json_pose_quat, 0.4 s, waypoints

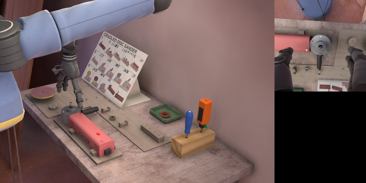R 507 21 142, 1 0 -100, 17 98 0, 152, tips 0 -92 177, 15 90 178, -15 90 178. Base. Camera -508 -1361 1026, 65 62 -45, 71 -71 5
{"arm": {"position": [0.507, 0.021, 0.142], "rotation": [0.004, 0.087, 0.996, 0.001], "gripper": 0.152, "thumb": [0.000, -0.092, 0.177], "index": [0.015, 0.090, 0.178], "middle": [-0.015, 0.090, 0.178]}, "base": [0.000, 0.000, 0.000]}

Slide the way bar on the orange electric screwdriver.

{"arm": {"position": [0.511, 0.016, 0.168], "rotation": [-0.002, 0.085, 0.996, 0.000], "thumb": [0.000, -0.092, 0.176], "index": [0.015, 0.091, 0.178], "middle": [-0.015, 0.089, 0.178]}, "base": [0.000, 0.000, -0.001]}
